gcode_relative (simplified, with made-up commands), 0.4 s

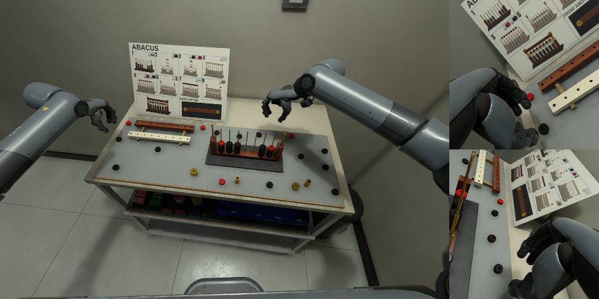R 654 -195 149, 1 0 -100, 64 77 0, 34, tips 17 22 123, 26 72 125, 6 72 124, -13 41 67. L 651 408 122, 0 0 -100, -99 13 0, 30, tips 17 -25 123, 26 -70 124, 6 -71 124, -13 -40 66. Camera 125 -2 635, 62 -2 -79, -3 -100 0

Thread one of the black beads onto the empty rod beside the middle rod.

T1 G91 G1 X17.8 Y19.3 Z-47.9 A-0.3 B-0.1 C12.7 S34.3
T2 G91 G1 X17.8 Y10.2 Z-46.0 A0.0 B0.0 C-0.8 S34.1
